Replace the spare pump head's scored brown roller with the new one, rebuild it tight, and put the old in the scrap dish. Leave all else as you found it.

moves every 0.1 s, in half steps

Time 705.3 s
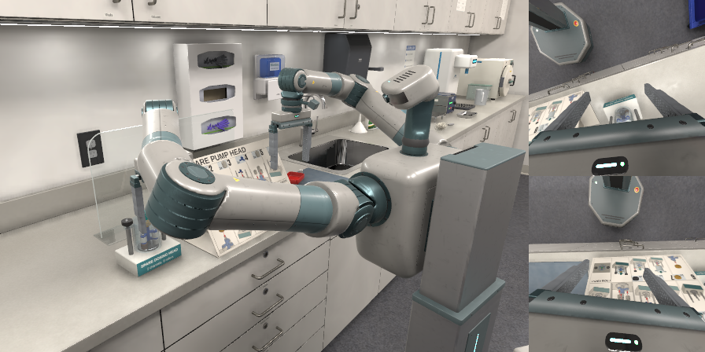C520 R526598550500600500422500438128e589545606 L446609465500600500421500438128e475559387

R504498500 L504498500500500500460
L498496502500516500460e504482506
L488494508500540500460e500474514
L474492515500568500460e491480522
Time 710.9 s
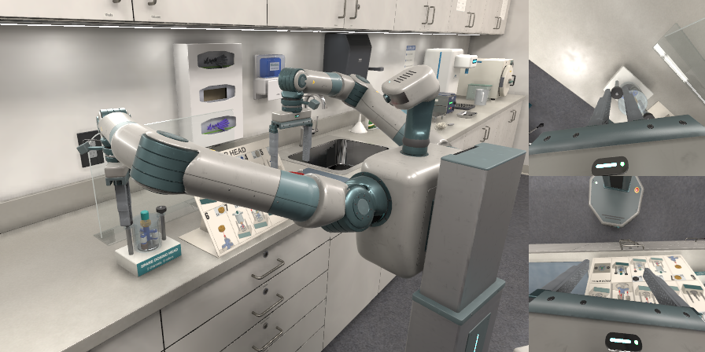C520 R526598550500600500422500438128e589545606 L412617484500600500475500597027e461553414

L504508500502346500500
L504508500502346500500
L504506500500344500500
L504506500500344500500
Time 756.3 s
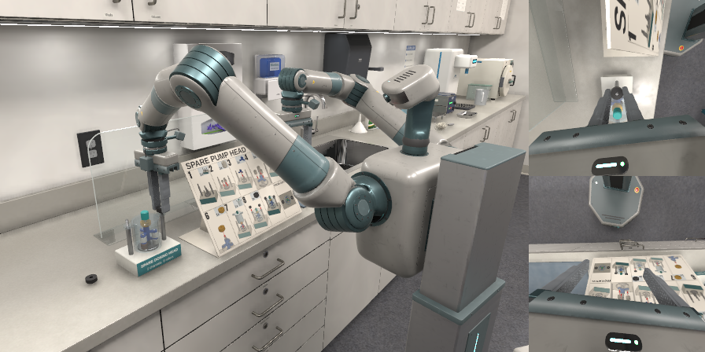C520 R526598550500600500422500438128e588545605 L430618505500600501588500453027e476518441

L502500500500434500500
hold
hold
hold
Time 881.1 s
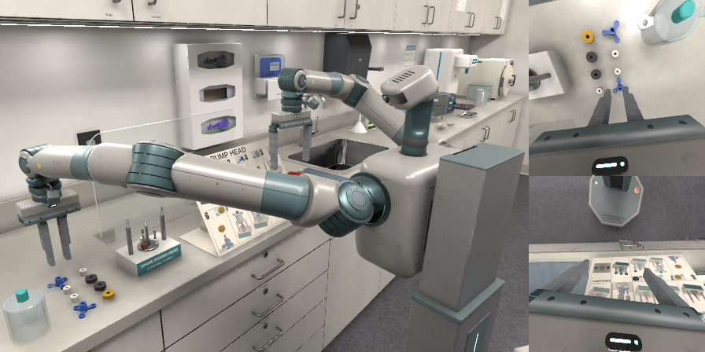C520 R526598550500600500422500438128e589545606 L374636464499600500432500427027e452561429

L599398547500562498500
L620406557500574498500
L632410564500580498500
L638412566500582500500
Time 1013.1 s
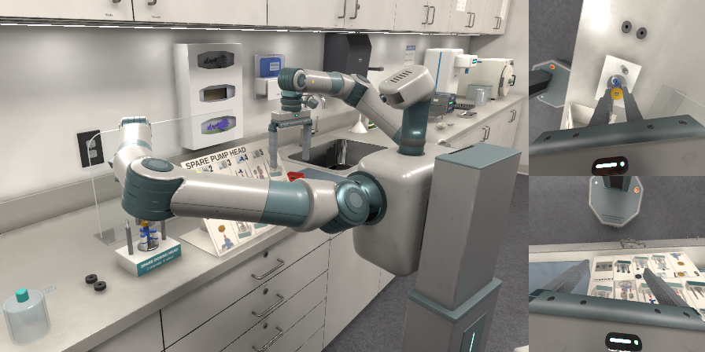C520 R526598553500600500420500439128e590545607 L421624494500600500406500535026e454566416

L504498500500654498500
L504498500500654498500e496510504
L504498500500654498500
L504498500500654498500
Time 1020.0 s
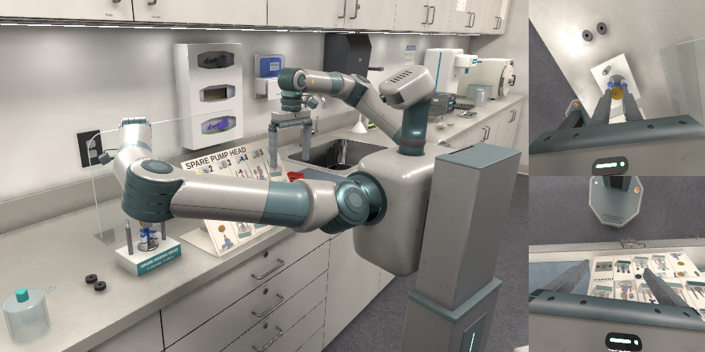C520 R526598553500600500420500439128e590545607 L421625494500600500445500583026e453567416

L504496500500578500500
L504496500500578498500
L504496500500578498500
L502496500500566500500
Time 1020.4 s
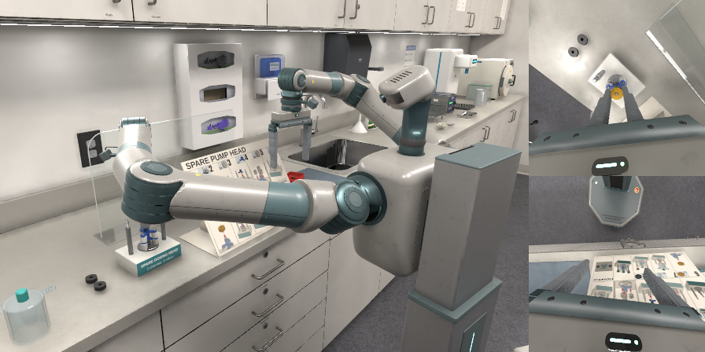C520 R526598553500600500420500439128e590545607 L421625494500600500482500598027e453568417

hold
L502498500500522500490
hold
hold
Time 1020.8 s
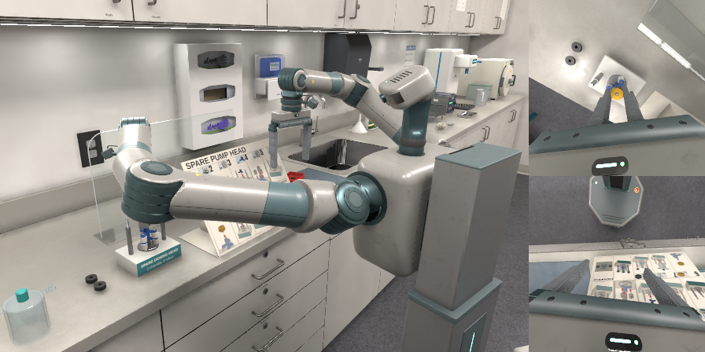C520 R526598553500600500420500439128e590545607 L421625494500600500500500600027e453568417

hold
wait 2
L504498500500504502510
hold
hold
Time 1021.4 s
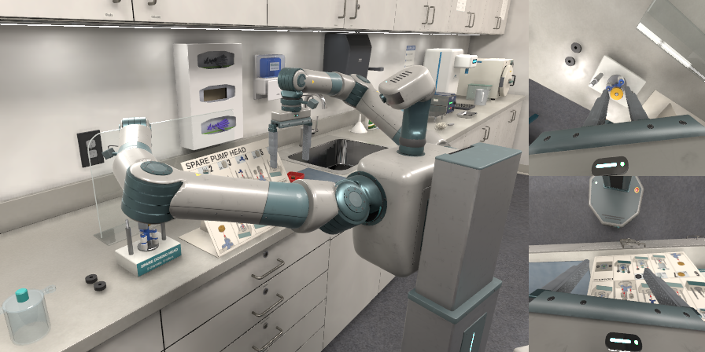C520 R526598553500600500420500439128e590545607 L421625495500600500501500600037e453568417

hold
L502490500500500500500
L502464500
L502434498
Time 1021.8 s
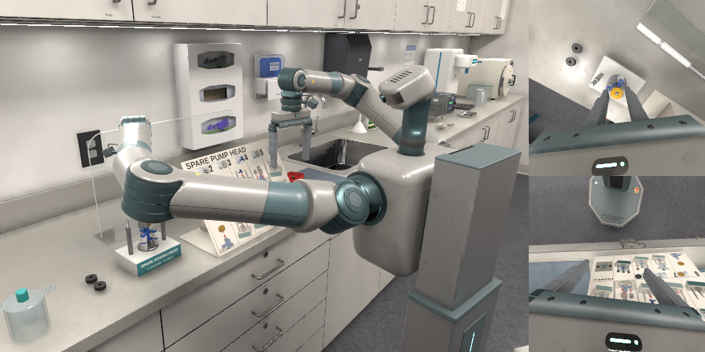C520 R526598553500600500420500439128e590545607 L421623494500600500502500600037e453567417

L497410488500496500500e503474512
L489406472500484500500
L469428445500452500500
L452456416500418500500
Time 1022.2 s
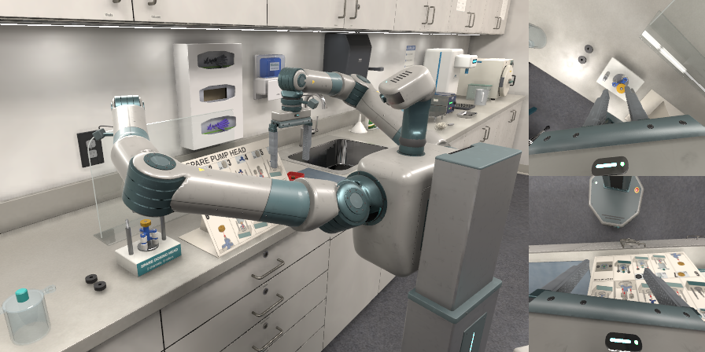C520 R526598553500600500420500439128e590545607 L418610490500600500489500599037e454564417

L437486391500392500500
L428502375500380500500
L426512367498374500500
L424514365498372500500
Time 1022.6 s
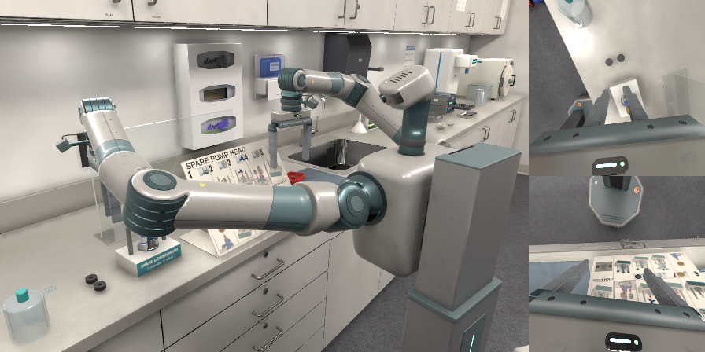C520 R526598552500600500420500439128e590545607 L407610471501600501431500573037e456570409

L424516365498372502500
L424516365498374502500e505542474
L422516364496374502500
L422516364496372500500
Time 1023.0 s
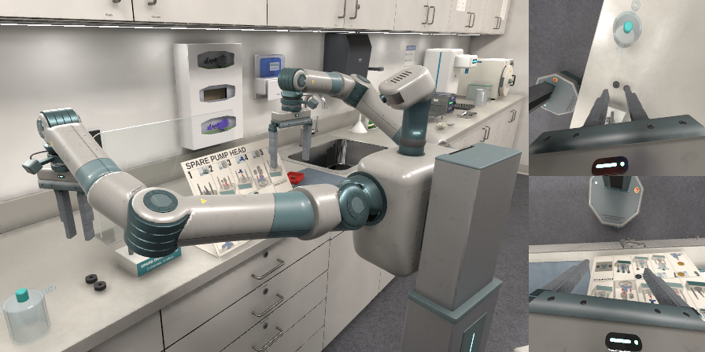C520 R526598553500600500420500439128e590545607 L394613450501600501401500513037e458577403

L422516364496372500500
L424516365498374500500
L428516371496380502500
L437516385496394502500
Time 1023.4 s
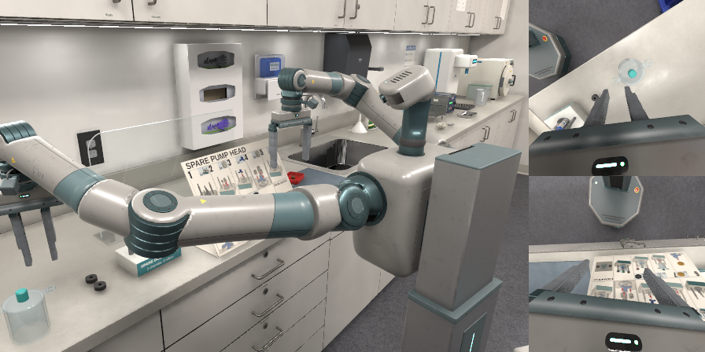C520 R526598553500600500420500439128e590545607 L382616430501600501414502448037e458577403

L452524414496420502500
L469530443496448502500
L485524471
hold
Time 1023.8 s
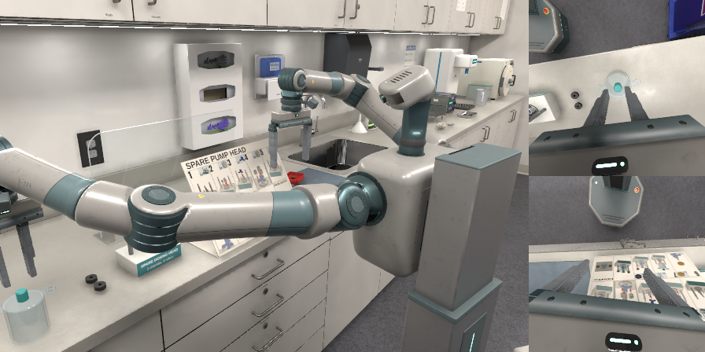C520 R526598553500600500420500439128e590545607 L377620421501600500433501426037e457575405

hold
hold
L504498500500500502500
hold
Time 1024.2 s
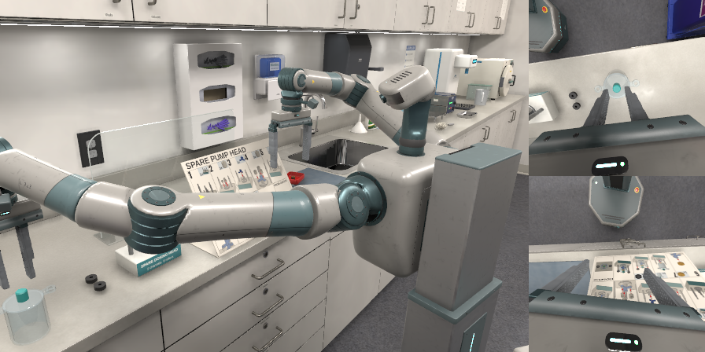C520 R526598553500600500420500439128e590545607 L376620420500600500434500425037e457576405

L504502500
L506516498
L506534498500498502500
L506544498
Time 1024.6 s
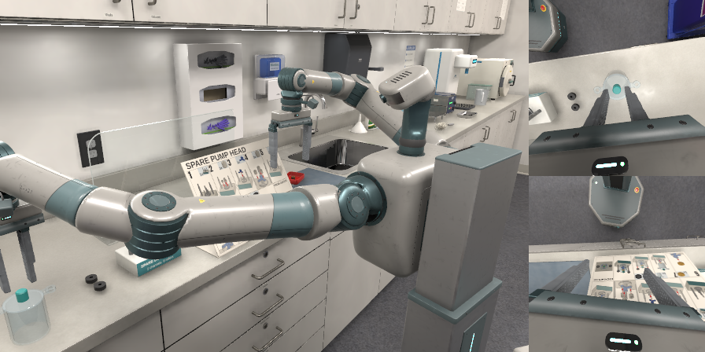C520 R526598553500600500420500439128e590545607 L377624420500600500434500425037e457578404

L506544500
L506536500
L506524500
hold
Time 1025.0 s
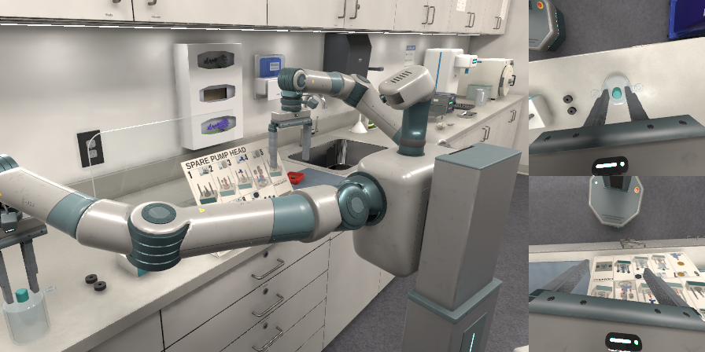C520 R526598553500600500420500439128e590545607 L377630420499600500434499425037e458582401

L504504500502500500476
hold
hold
L504498500500500500500
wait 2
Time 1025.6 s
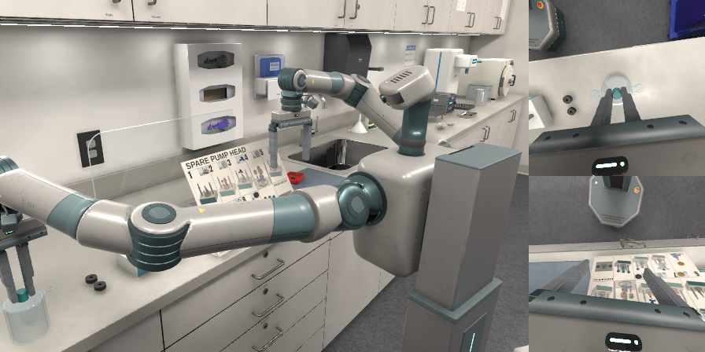C520 R526598553500600500420500439128e590545607 L377630420499600500434500425021e458582401

L504470500500500500490
L504438500
L506404502
L508386506e492438536
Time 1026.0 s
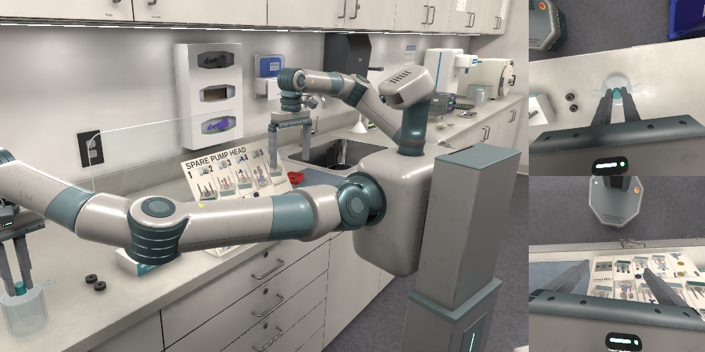C520 R526598552500600500420500439128e590546607 L377624420500600500434500425021e457578403

L519384521
L530392543
L549410574
L565424601
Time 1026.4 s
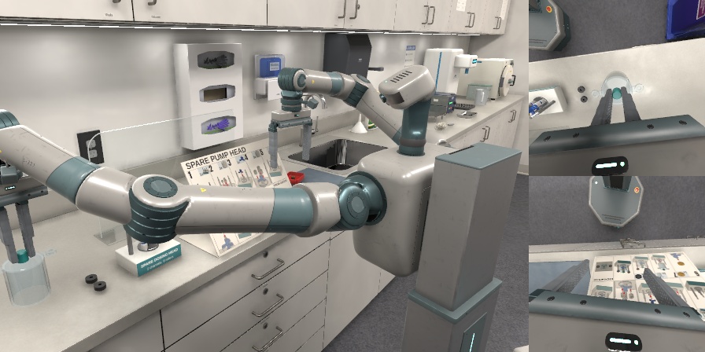C520 R526598553500600500420500439128e590545607 L380607426499600500434499425021e457571406

L578434621e508470502
L584438630e506462508
L586440634e513438513
L588442634e517418519
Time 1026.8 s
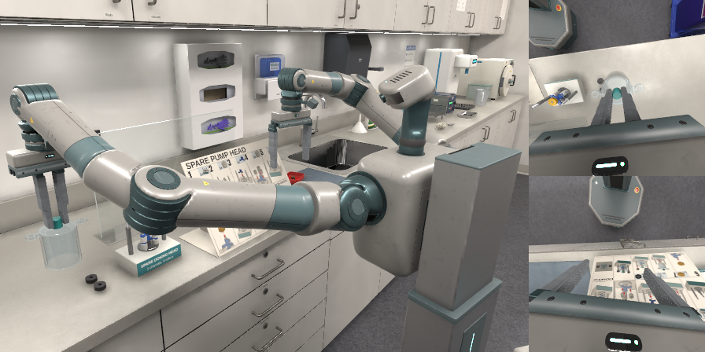C520 R526598553500600500420500439128e590545607 L391597445499600499434498425021e458566406

L588444636e525394529
L588444634502498498500e536374538
L588444634e542366550
L586444634e537380560
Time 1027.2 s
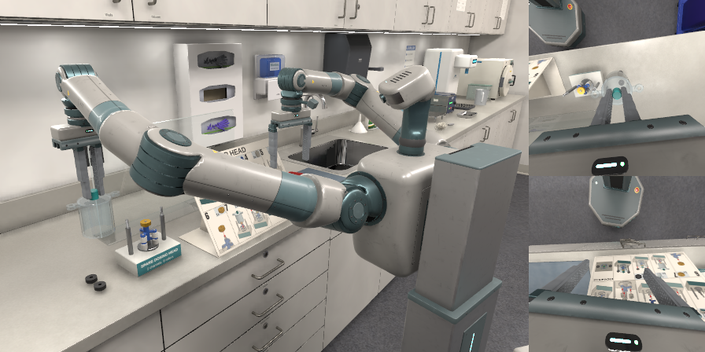C520 R526598553500600500420500439128e590545607 L404589466499600499434499425021e463548411

L586444634
L584452632
L574480617
L561514597
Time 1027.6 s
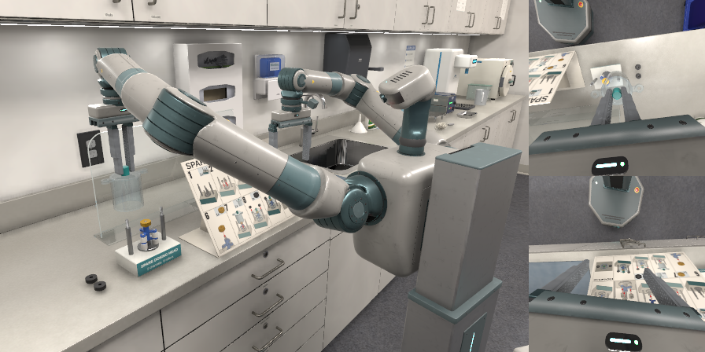C520 R526598553500600500420500439128e590545607 L417582487499600499435499424021e467534421

L541542562
L524552533
L513542513
hold
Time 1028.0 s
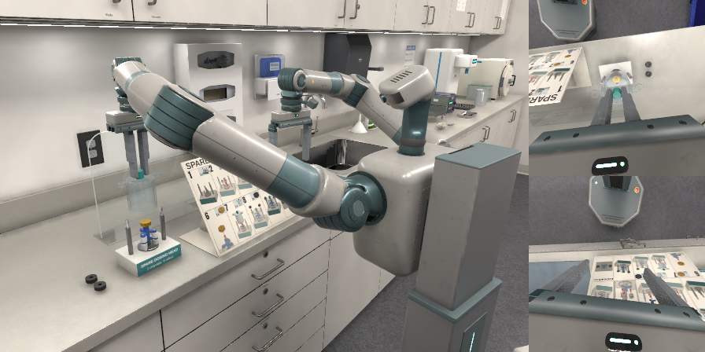C520 R526598553500600500420500439128e590545607 L421589494500600500435499424021e466534423

hold
hold
L504496500
hold
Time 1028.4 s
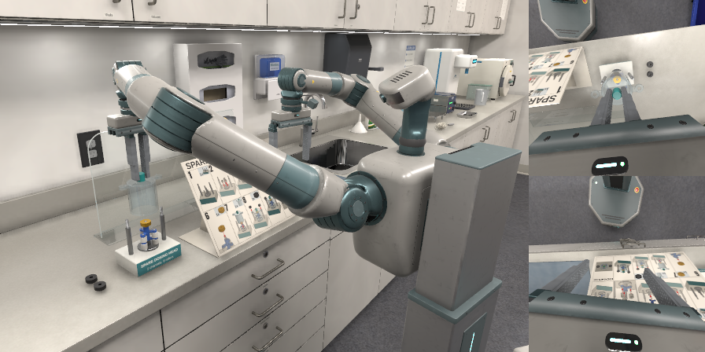C520 R526598553500600500420500439128e590545607 L422590495500600500435500424021e466535423

L502500498
L502520498500498500500
L502542496500496500500
L502570496
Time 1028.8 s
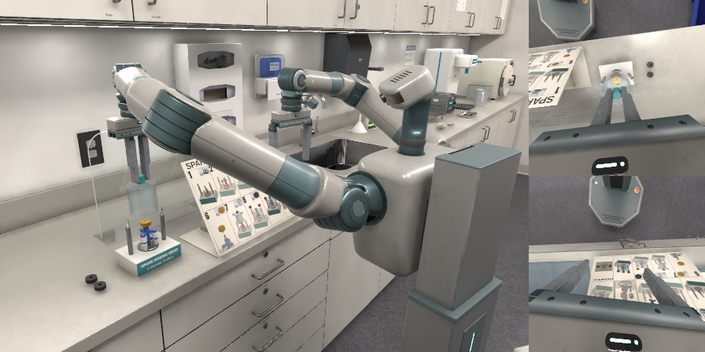C520 R526598553500600500420500439128e590545607 L421593495500600500435500424021e465536422

L502586498
L504588498
L504580500
L504558500
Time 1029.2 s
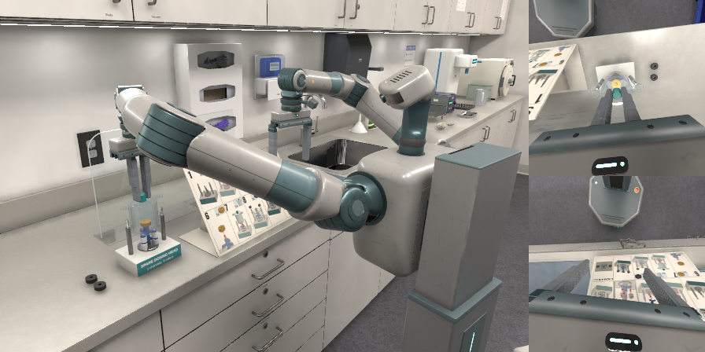C520 R526598553500600500420500439128e590545607 L421606494500600500436500423021e463542420

L504538500
L504518498
hold
hold
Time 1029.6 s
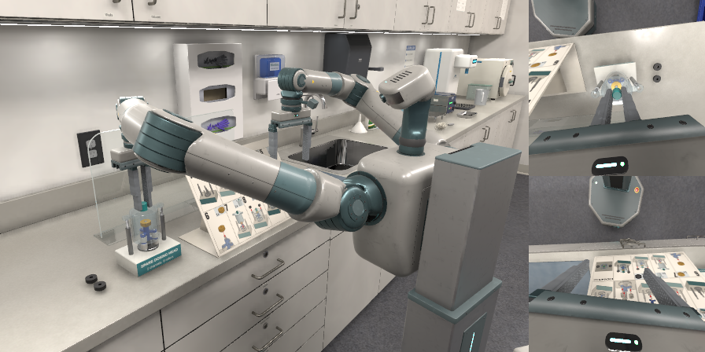C520 R526598553500600500420500439128e590545607 L421612494500600500436500423021e462544419

hold
L504496500
L504498502500502500500
L506500502
L506504502
L506508500
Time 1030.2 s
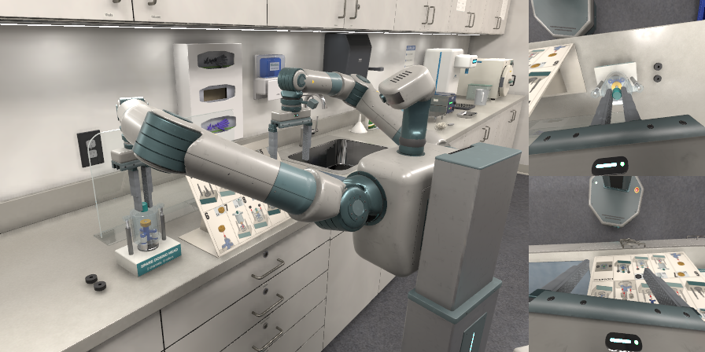C520 R526598553500600500420500439128e590545607 L421612495500600500435500424021e462544419

L504510500
L502512500500500500500
L502510500
L504510500
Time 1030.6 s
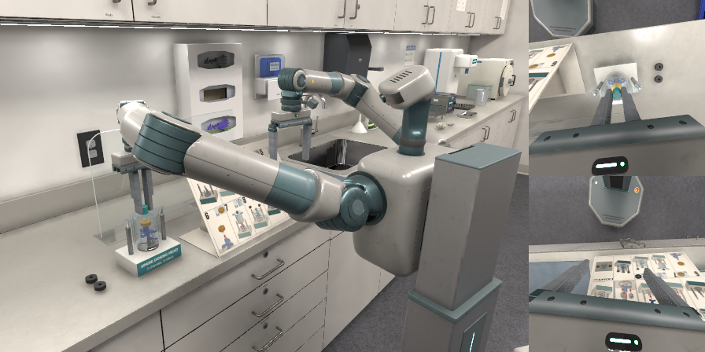C520 R526598553500600500420500439128e590545607 L421614494500600500435500424021e461545419

L504510500
L504512500
L502510500
L502510500
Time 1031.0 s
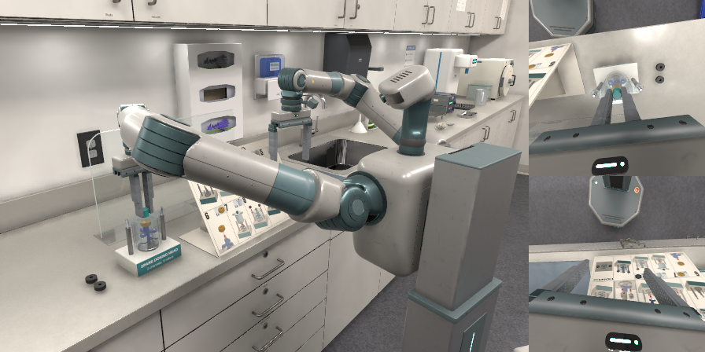C520 R526598553500600500420500439128e590545607 L422617495500600500435500424021e461546419

L502510500
L504510500
hold
L504502500
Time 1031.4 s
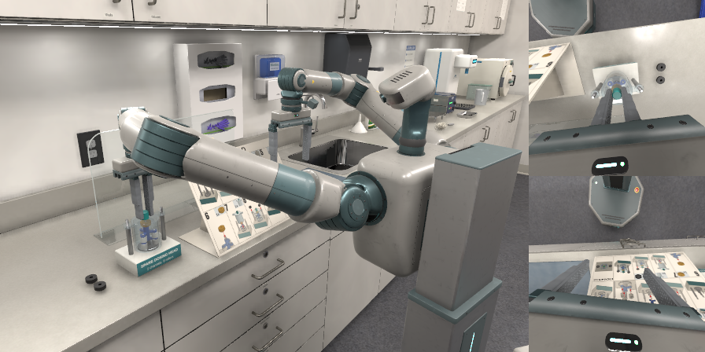C520 R526598553500600500420500439128e590545607 L421618495500600500435500424021e460547419

L504496500
hold
hold
hold
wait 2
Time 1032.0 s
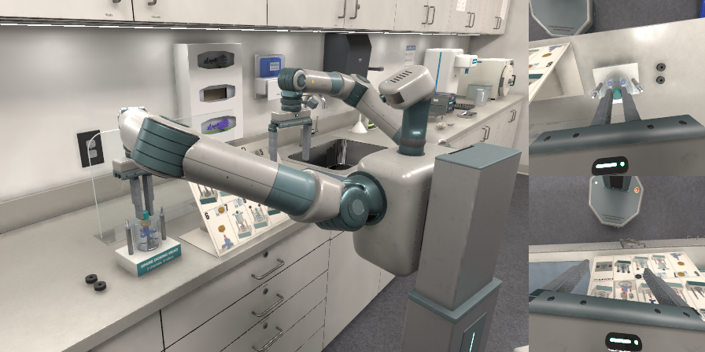C520 R526598553500600500420500439128e590545607 L422618495500600500435500424021e460547419

L502498500500500500513
hold
hold
hold
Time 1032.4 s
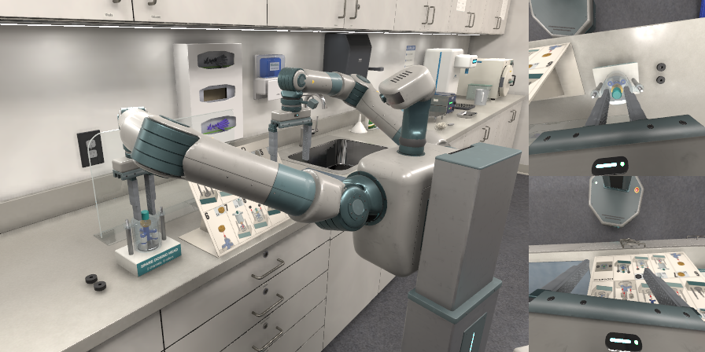C520 R526598553500600500420500439128e590545607 L421618495500600500435500424034e460547419

L504480498
L504450498
L502418496
L500394492
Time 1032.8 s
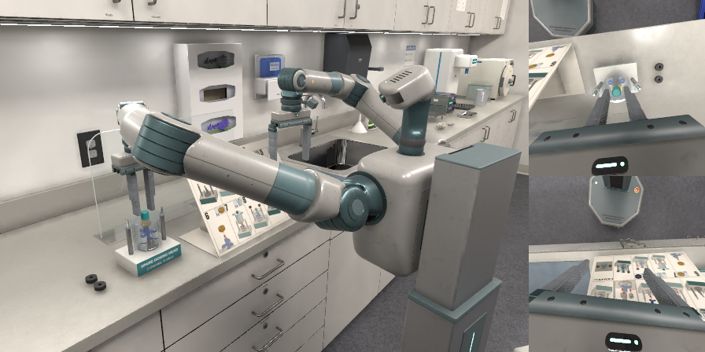C520 R526598553500600500420500439128e590545607 L421615494500600500435500424034e461544419

L487412471500500500505
L465456438
L444512405500502500500
L428554383
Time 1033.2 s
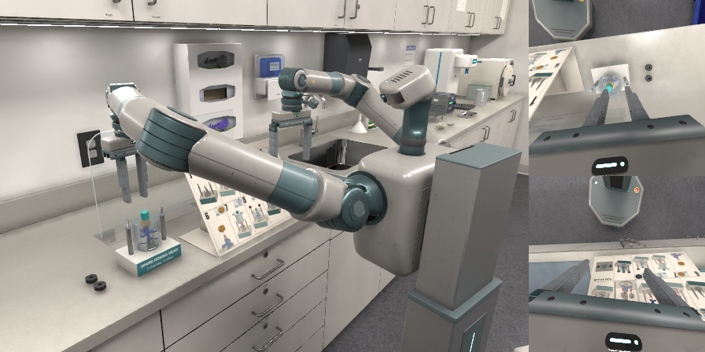C520 R527598553500600500420500439128e590545607 L418603489500600500435500424039e463544416

L424578375
L424588375
L433596387
L446604406498502502500
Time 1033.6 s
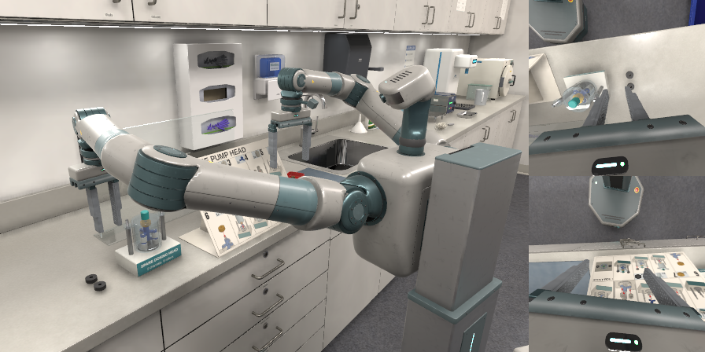C520 R526598552500600500420500439128e590545607 L405617468501600501434501425039e461559405

L463612434
L480620461
L493614480
L500598492
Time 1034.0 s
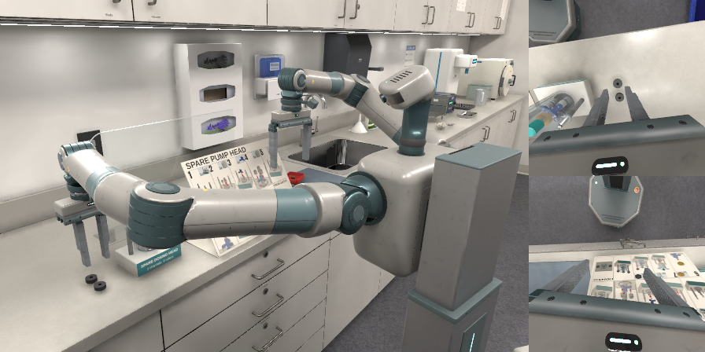C520 R526598553500600500420500439128e590545607 L399635460500600500434501425039e460573400

L502568498
L504538498
hold
hold
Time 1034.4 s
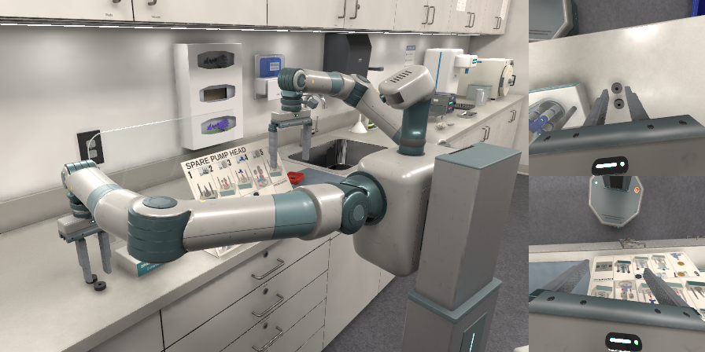C520 R526598553500600500420500439128e590545607 L399644460500600500434500425039e460578399

hold
hold
hold
L504514498
L506528498
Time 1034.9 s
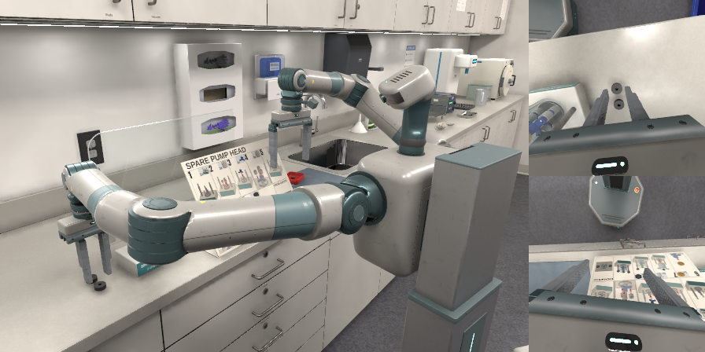C520 R526598553500600500420500439128e590545607 L399645460500600500434500425039e460579399

L506540498
L506538498
L504530498500500500500
L504520498
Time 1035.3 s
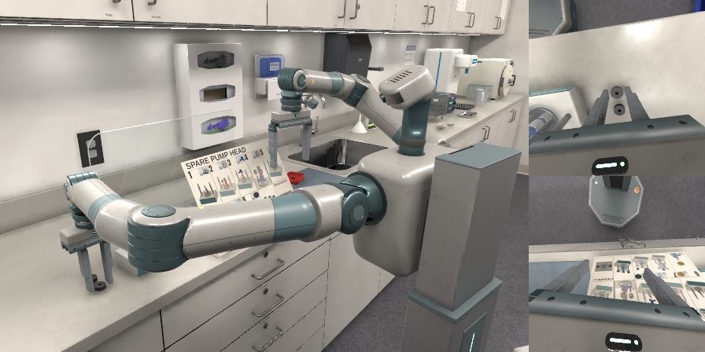C520 R526598553500600500420500439128e590545607 L399651460500600500434500425039e459582399

hold
L504502500500500500483
hold
hold
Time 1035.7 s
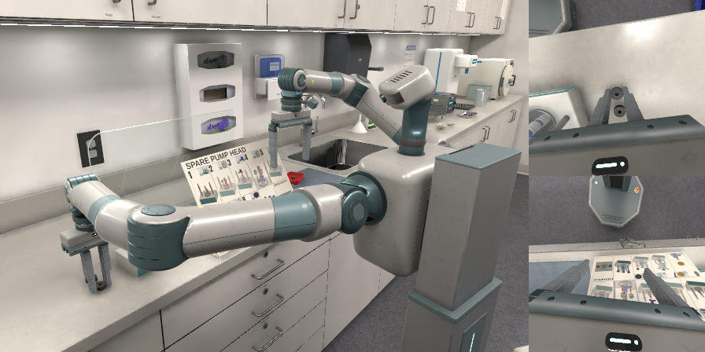C520 R526598553500600500420500439128e590545607 L399652460500600500434500425028e459582399

hold
hold
L504496498500500500490
hold
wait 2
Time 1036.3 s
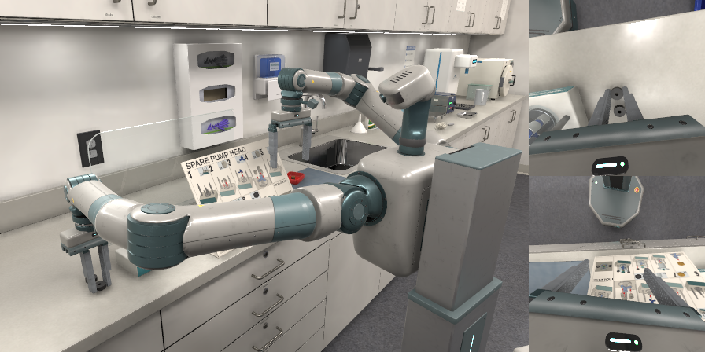C520 R526598553500600500420500439128e590545607 L399652460501600500434500425027e459581399

hold
hold
L506498496
hold
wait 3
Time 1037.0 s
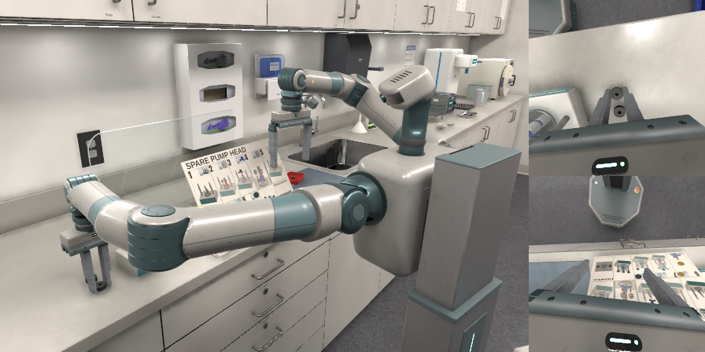C520 R526598553500600500420500439128e590545607 L400652460501600500434500425027e459582399

L506466498
L506436498
L504402498
L506386498
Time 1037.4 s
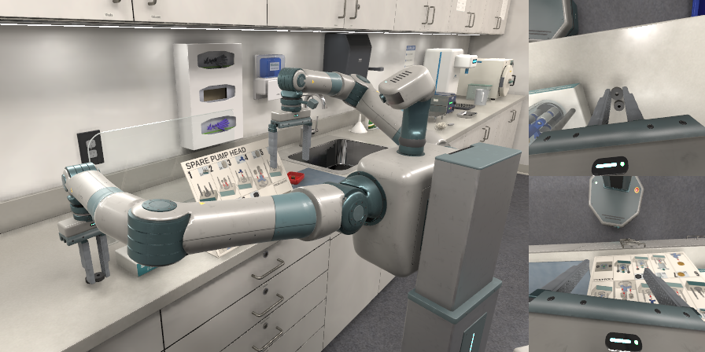C520 R526598553500600500420500439128e590545607 L399643460500600500434500425027e460579399

L506378500
L506376502500498500500
L513382511500488500500
L523392527500472500500
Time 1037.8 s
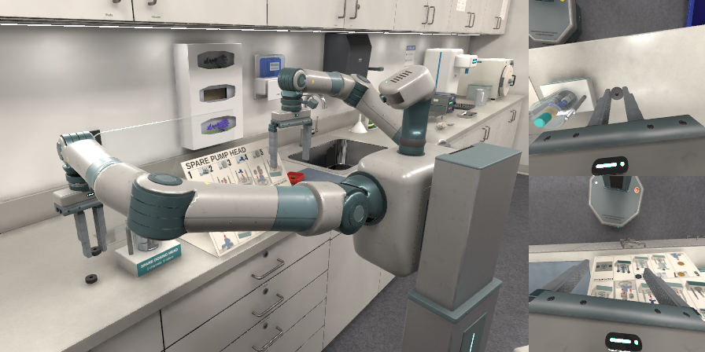C520 R526598553500600500420500439128e590545607 L400627460500600500435500424027e461568401

L538408550500440500500
L553424572500410500500
L564440587500388500500
L571448597502376500500
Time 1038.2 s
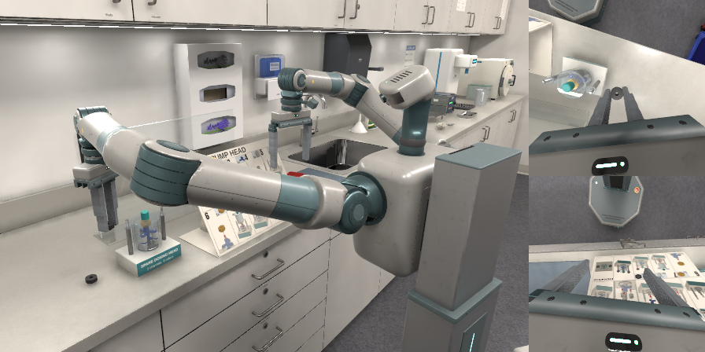C520 R526598553500600500420500439128e590545607 L408613471500600499477499403027e463555406

L575452601502372500500
L575454605502370500500
L575454605502370500500e521410571
L575456605502370500500
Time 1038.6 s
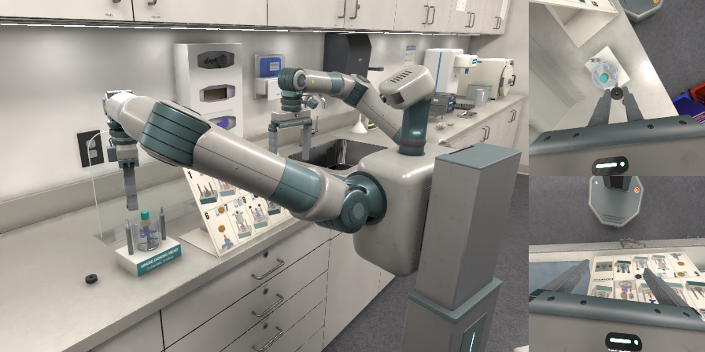C520 R526598553500600500420500439128e590545607 L417607485500600499538499407027e466540416

L573460601502370500500
L568472593502376500500
L558504577502400500500
L545538558502428500500
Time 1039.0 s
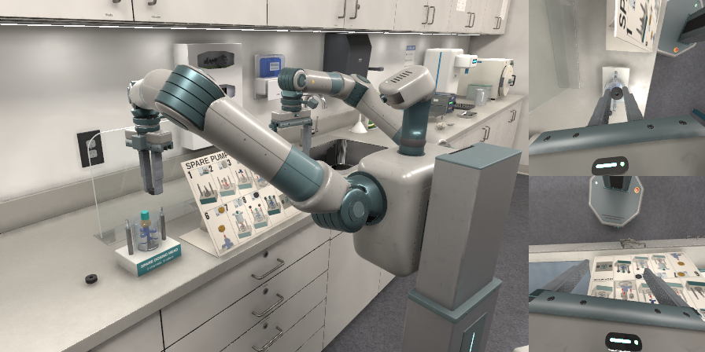C520 R526598553500600500420500439128e590545607 L429603501500600499589500455027e471526428

L528560535502460500500
L515564517502480500500
L506546506
hold
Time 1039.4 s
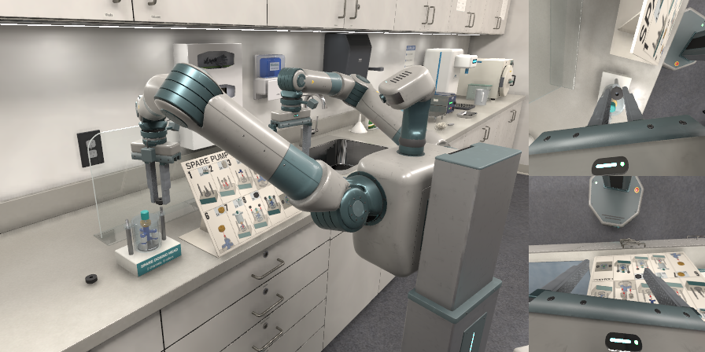C520 R526598553500600500420500439128e590545607 L431612505500600500594500467027e470526432

hold
hold
hold
hold
hold
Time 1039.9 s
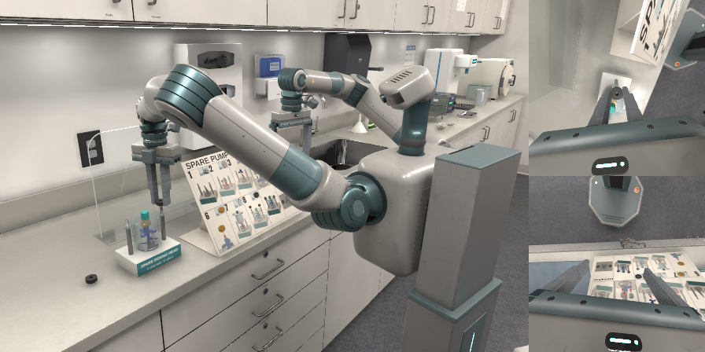C520 R526598553500600500420500439128e590545607 L431613505500600500594500467027e470526431

hold
L502498500
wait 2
L502498500500498500500
L502498500500492500500
L502498500500486500500
L502498500500482502500
